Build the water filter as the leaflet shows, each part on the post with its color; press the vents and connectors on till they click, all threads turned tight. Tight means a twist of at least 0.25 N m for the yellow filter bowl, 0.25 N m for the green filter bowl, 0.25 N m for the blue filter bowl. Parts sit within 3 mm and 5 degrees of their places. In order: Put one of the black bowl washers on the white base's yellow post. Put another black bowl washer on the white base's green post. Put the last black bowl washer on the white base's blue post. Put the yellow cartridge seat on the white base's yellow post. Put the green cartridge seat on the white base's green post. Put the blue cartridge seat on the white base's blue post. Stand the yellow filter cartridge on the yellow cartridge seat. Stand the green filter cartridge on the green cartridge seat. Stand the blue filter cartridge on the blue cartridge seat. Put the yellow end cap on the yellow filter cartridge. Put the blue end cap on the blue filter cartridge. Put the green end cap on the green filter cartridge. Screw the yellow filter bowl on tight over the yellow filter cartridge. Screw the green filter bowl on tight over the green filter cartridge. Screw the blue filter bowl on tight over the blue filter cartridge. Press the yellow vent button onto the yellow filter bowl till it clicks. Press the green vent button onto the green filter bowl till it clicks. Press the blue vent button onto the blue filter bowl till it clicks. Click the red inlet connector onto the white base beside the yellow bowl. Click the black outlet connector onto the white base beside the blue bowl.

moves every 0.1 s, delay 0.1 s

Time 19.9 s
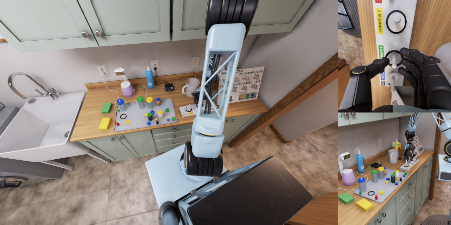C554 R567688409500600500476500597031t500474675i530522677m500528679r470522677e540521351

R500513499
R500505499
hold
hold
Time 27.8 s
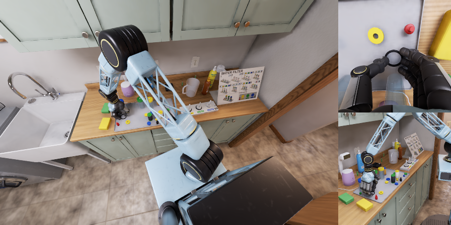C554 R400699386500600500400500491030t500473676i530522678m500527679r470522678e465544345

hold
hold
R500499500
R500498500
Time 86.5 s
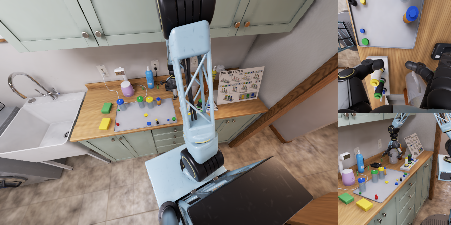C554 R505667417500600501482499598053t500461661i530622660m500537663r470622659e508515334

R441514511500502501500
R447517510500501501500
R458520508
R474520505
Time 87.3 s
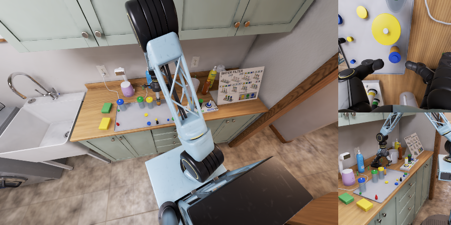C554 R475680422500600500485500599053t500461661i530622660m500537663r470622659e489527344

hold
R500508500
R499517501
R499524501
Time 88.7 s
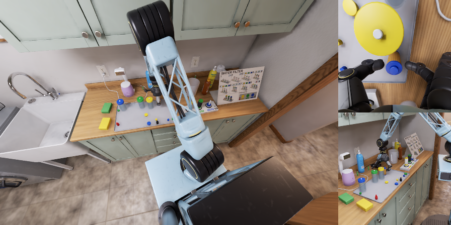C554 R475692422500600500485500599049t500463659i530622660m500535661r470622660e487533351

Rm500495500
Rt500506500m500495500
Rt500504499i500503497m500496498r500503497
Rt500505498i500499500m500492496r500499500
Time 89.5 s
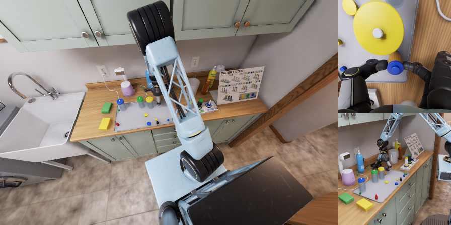C554 R475692422500600500485500599033t500472658i530613666m500528660r470616665e487533351

R507484500r500494504
R520475498500499500500i500497502r500493505
R535469497r500493504
R546467497r500496502
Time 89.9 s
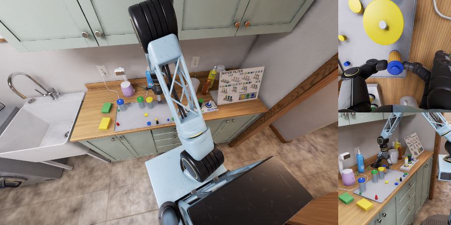C554 R479686422500600500484500599033t500472658i530609669m500528660r470609670e491529348

R553467496500499500500
R555469496i500499501r500497501e528481483
R556471496499498499500r500495502
R557473496
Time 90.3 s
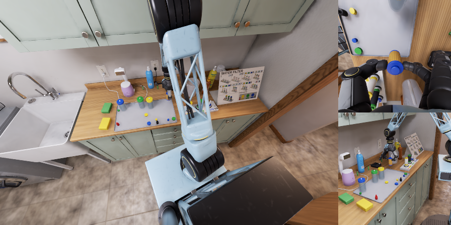C554 R501671420499600501483499599033t500472658i530608670m500528660r470603672e504519340

R559475496499499499500r500494503
R561478495500499500500
R560482496500498500500
R561486496
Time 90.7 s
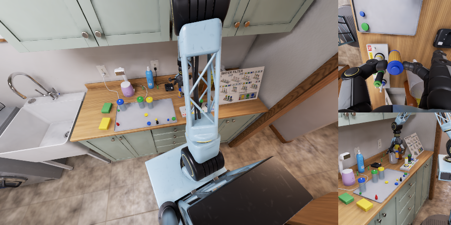C554 R527661419499600500481499598033t500472658i530606672m500528660r470596676e517513334

R562489496499499499500
R563493495499498499500
R563498495
R563502495500499499500
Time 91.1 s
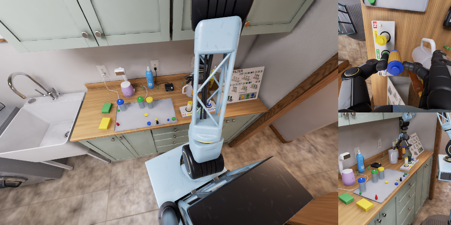C554 R554656417499600500478500598033t500472658i530606672m500528660r470595676e528511334

R562505495
R557511495500499499500
R549517496e517511520
R531520498e511511519
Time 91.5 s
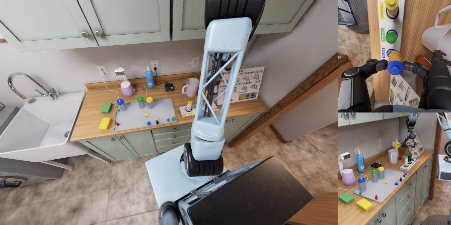C554 R581658415500600500476500597033t500472658i530606672m500528660r470595676e538514339

R513520499e507509515
R503512499e503505508
Re500501502
hold
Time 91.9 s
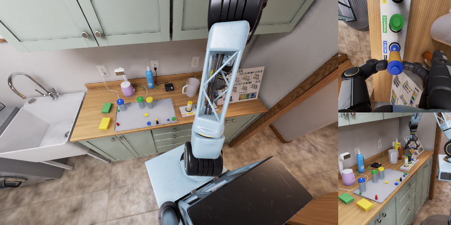C554 R590666415500600500476500597033t500472658i530606672m500528660r470595676e541518346

hold
hold
hold
R500503500501500501500
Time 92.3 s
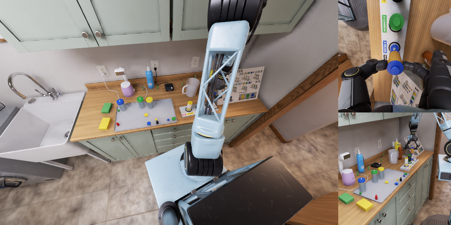C554 R590666415500600500476500597033t500472658i530606672m500528660r470595676e541518346

R500506499
R501507499
R500507499501500500500
R499509500
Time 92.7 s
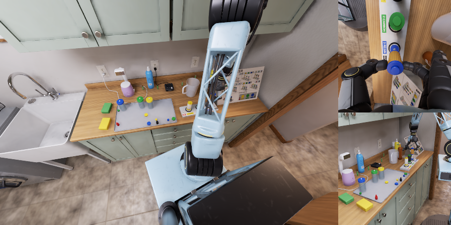C554 R590668415500600501476499597033t500472658i530606672m500528660r470595676e542518346

R500512499
R500520500
R500527500
R500524500
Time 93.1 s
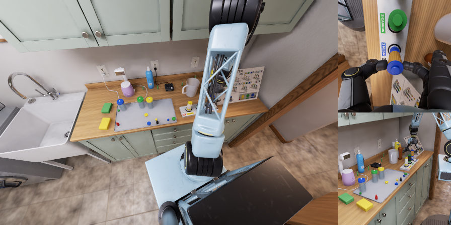C554 R590676414499600501476498597033t500472658i530606672m500528660r470595676e544521350

R500517500
R500508499
hold
Ri500502498m500490497
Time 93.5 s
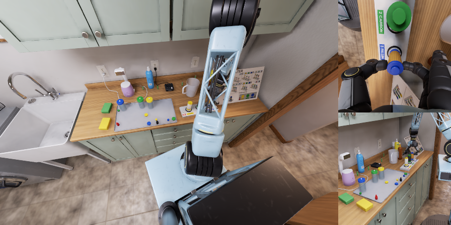C554 R590682414500600502476498597033t500472658i530606672m500528660r470595676e546524355

hold
Rt500505498i500502499m500493498
Rt500502499i500503498m500497499
R500499500t500499500i500503498m500500499
Rm500500499
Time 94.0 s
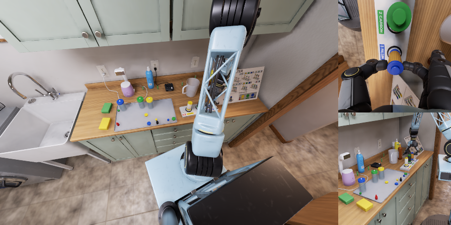C554 R590682414500600502476498597033t500472658i530604673m500529660r470595676e546524354

Rt500499500m500500499
Rt500499500m500501500
R500500500t500497500m500503500
Rt500492501i500508495m500507502r500510495
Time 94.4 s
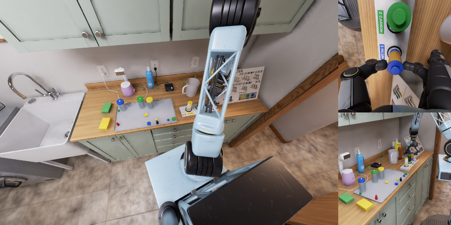C554 R590682414500600502476498597036t500471658i530602674m500530660r470595676e546524354

Rt500492501i500510493m500506502r500517491
Rt500494501i500516488m500503501r500517490
Ri500511492r500515490
Ri500510492r500512491
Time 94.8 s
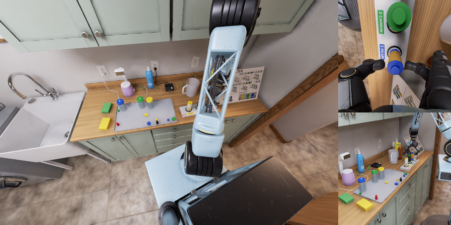C554 R590682414500600502476498597049t500464659i530608670m500536662r470610669e546524354

Ri500514488r500511491
Ri500511490
R500497500i500511491
R498488500i500509492r500502498
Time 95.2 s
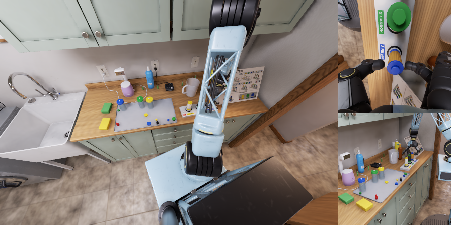C554 R590682414500600502476498597050t500462659i530618663m500536662r470623659e546524354

R494477498500499500500i500505496
R481469494500496500500i500503497
R465467489500493500500i500501499
R451474486500490500500
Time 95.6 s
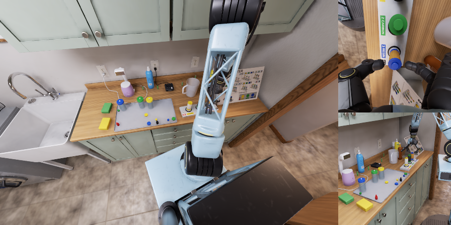C554 R586673413499600502474498596050t500462659i530624658m500536662r470624657e542519347

R443484484499488500500
R440492483499487500500
R439496484499486500500
R438497485499486500500e480492479
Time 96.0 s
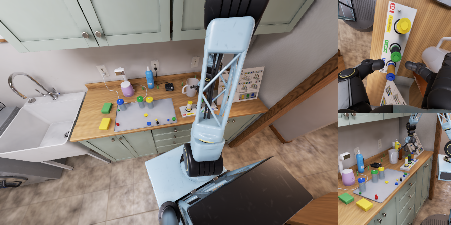C554 R563665406500600502458498591050t500462659i530625657m500536662r470624657e534511332

R437497487499485500500e481493481
R437497489500485501500e484494483
R438497490500484501500e486496487
R437497492499484500500
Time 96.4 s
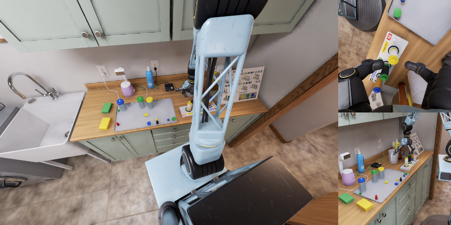C554 R535664400500600501438499579050t500462659i530625657m500536662r470624657e526507324

R437497493499484500500
R436497493500484501500
R437497493500484501500
R437498494499484501500
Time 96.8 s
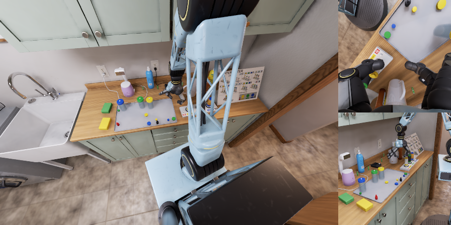C554 R507662396500600501421500561050t500462659i530625657m500536662r470624657e519507320

R436499495499485501500
R437502496500486501500
R437506495500486501500
R439513495500487500500
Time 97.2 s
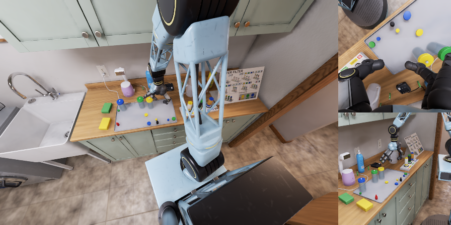C554 R480662393500600501409500541050t500462659i530625657m500536662r470624657e511509321

R442521496500488500500
R451533496500490501500
R463544497500493501500
R479550499500496501500
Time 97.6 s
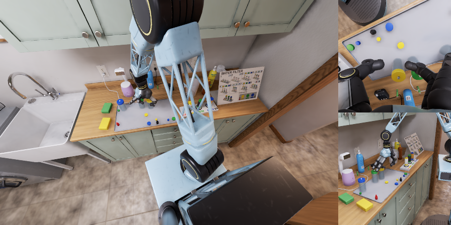C554 R455671391501600500403501524050t500462659i530625657m500536662r470625657e497515328

R493549500e476525526
R501541500e483520521
R502530500e489515517
R501516500e495508509
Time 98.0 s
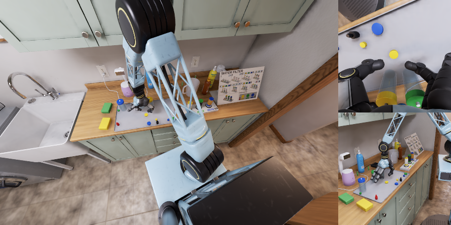C554 R449692390501600500402501520050t500462659i530625657m500536662r470625657e485526339

Re499502503
R502500500500500501500
hold
hold
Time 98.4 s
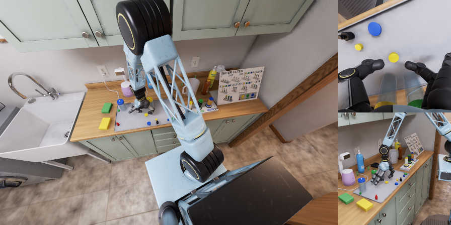C554 R449696390500600500402500520050t500462659i530625657m500536662r470625657e484528342

R500509500t500502499m500498499
R501518500t500505498m500495498
R501519500t500505499m500495499
R500513500
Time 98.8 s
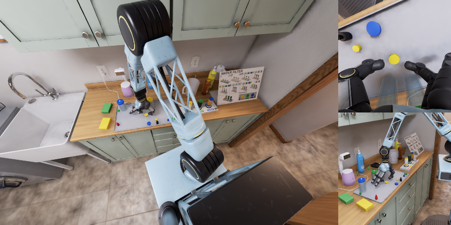C554 R449700390500600500402500520047t500464659i530625657m500534661r470625657e483531345

R500506499m500495500
Rt500504500
R500500500t500504499i500499501m500498499r500499501
Rt500502500i500499500m500499500r500501500
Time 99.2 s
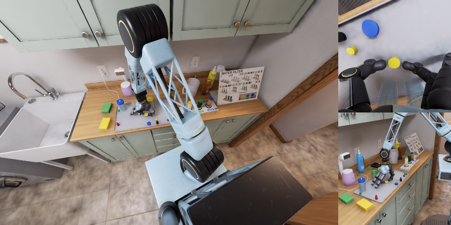C554 R449704390500600500402500520037t500468658i530625657m500528660r470625657e482533347

Ri500499501m500498499r500500501
Ri500501499m500499500r500500499
Rt500504500m500496500r500499500
Rt500507500m500493501r500501499
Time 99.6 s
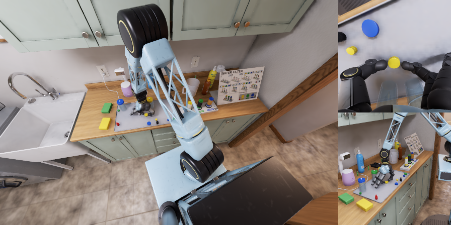C554 R449704390500600500402500520034t500470658i530625657m500527660r470624658e481533347

Rt500510500m500490501
Rt500511500m500489500
Rt500499499i500499501m500498499
Rt500500497i500496504m500494496r500496504
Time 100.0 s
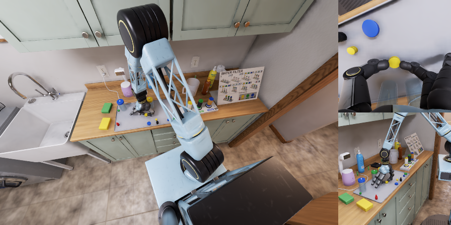C554 R449703390500600500402500520024t500475660i530625657m500522662r470625656e482533347

Ri500493506r500494505
R500500500t500504498m500493497r500493506
R500498500t500505498i500495504r500492506
R500497500t500506498i500494505m500493498r500492506
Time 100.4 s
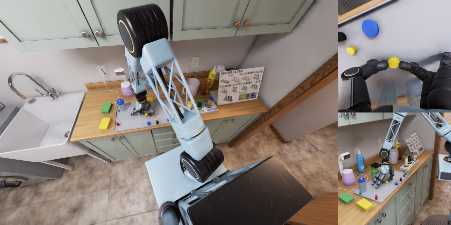C554 R449704390500600500402500520024t500473658i530619662m500520660r470620661e482533346

R500496500i500492506m500492497r500492506
R500490500t500506497m500491496r500492505
R500481500m500490495r500492505
R501466500t500507497i500495503m500489495r500492505
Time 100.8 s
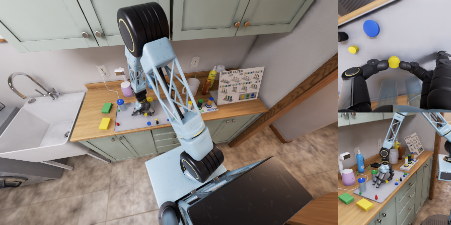C554 R449701390500600500402500520024t500474658i530612668m500521661r470610668e483531345

R501452500i500494504r500492505
R503445501500502500500i500494504r500492504
R508446502500505500500i500494503e522475468
R523451506500510499500
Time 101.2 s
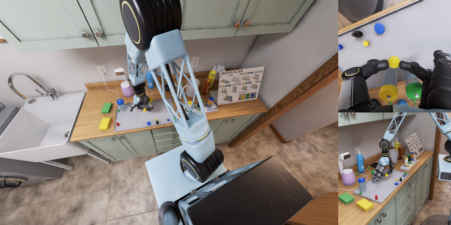C554 R450682391499600500402499521024t500474658i530606671m500521661r470601674e491521335

R538456509499515499500r500497501
R552467512499519500500i500496502r500497501
R560479512500521500500i500495502
R564489510500522499500
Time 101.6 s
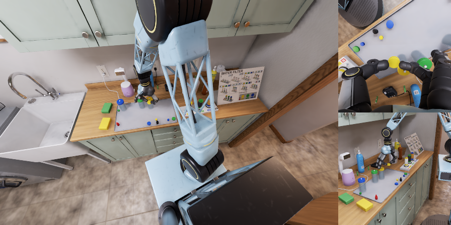C554 R465663394499600500409499541024t500474658i530601673m500521661r470596676e504511323

R565494509499523499500i500496502
R566497508499524499500
R566500507500525499500
R565501506500524499500
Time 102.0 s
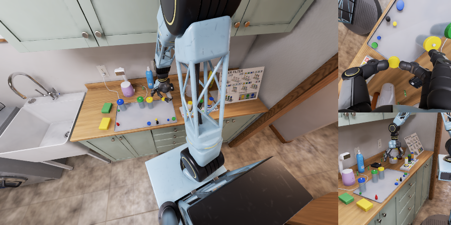C554 R493660398499600500429500570024t500474658i530596676m500521661r470595676e514508320

R564502506500523499500
R565505506500521499500
R564507506500519499500
R558510505500516499500
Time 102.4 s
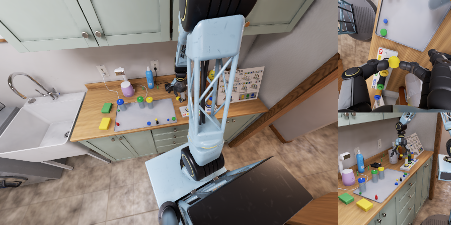C554 R521661401500600500457500590024t500474658i530595676m500521661r470595676e521508322

R549513505500513499500
R531516503500507499500e502508518
R514517502501503499500e498507515
R503511500e497504509
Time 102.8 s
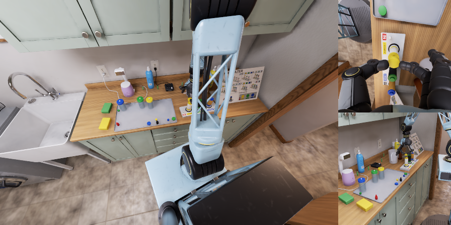C554 R542666403499600499476500597024t500474658i530595676m500521661r470595676e524510330

hold
R500500499500499500500
hold
hold
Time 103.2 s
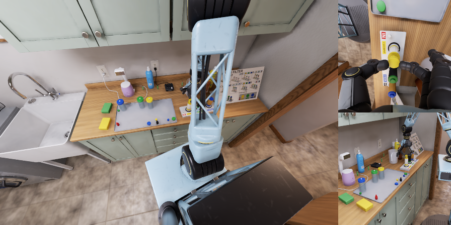C554 R543669404500600500476500597024t500474658i530595676m500521661r470595676e524511332

R500503500t500508496i500501499m500486493r500501500
R500505500t500513494i500502499m500480489r500503499
R500507500t500515493i500501499m500477487r500501500
R500507500
